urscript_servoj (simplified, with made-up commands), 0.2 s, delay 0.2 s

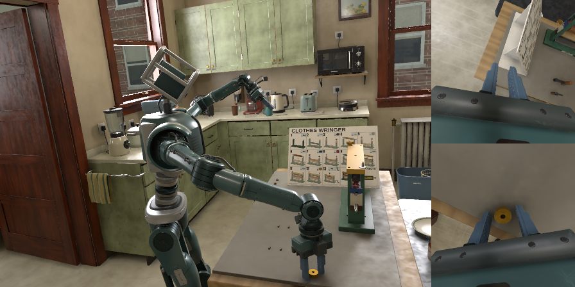R joints 85 68 -110 65 -81 67 -117, 458 -552 26, 1 0 -100, 92 38 1, 46. L joints 118 73 -92 96 -86 75 10, 531 392 386, 63 -16 -76, -25 -97 0, 20. Torso joints 490. Base. Camera 207 -1444 655, 0 97 -23, 99 -3 -10
right: servoj([1.4902, 1.1905, -1.9221, 1.1364, -1.4103, 1.1676, -2.0454])
right: rq_move(149)
left: servoj([2.0660, 1.2785, -1.5978, 1.6683, -1.4979, 1.3062, 0.1682])
left: rq_move(209)
set_torso([0.490])
set_base([0.000, 0.000, 0.0000])

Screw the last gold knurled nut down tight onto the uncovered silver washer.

right: rq_move(168)
set_base([0.000, 0.000, -0.0001])
